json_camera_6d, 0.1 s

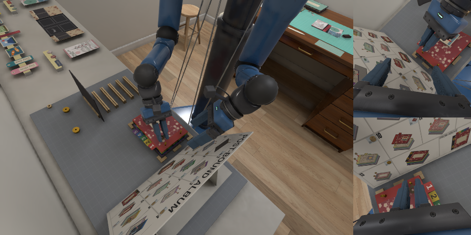R -51 69 638, 21 91 36, -89 33 -32, 16. L 56 47 548, -69 52 51, 16 -58 80, 94. Base. Camera 670, 8 -56 -82
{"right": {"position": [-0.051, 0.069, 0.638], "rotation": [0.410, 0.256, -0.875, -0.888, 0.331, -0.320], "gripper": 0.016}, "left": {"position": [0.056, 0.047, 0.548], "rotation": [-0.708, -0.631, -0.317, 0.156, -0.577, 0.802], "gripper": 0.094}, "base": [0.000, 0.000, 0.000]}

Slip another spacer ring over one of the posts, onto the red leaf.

{"right": {"position": [-0.045, 0.070, 0.638], "rotation": [0.418, 0.248, -0.874, -0.881, 0.347, -0.322], "gripper": 0.008}, "left": {"position": [0.055, 0.047, 0.548], "rotation": [-0.708, -0.631, -0.317, 0.156, -0.577, 0.801], "gripper": 0.094}, "base": [0.000, 0.000, 0.000]}
